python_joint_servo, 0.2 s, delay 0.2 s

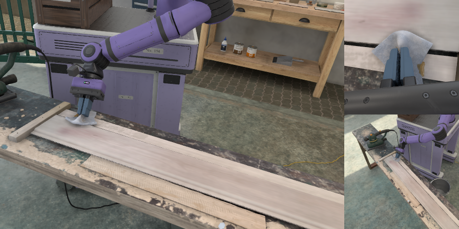R joints 70 88 -62 107 146 67 76, -20 -709 815, -5 -70 -71, -100 9 -1, 3. Camera 226 -1480 1285, 3 86 -50, 100 2 9
arm.servo_j([1.224, 1.542, -1.083, 1.859, 2.551, 1.162, 1.320])
arm.gripper.move(0.003)

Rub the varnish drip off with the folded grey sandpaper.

arm.servo_j([1.165, 1.528, -1.070, 1.864, 2.557, 1.111, 1.343])
arm.gripper.move(0.000)
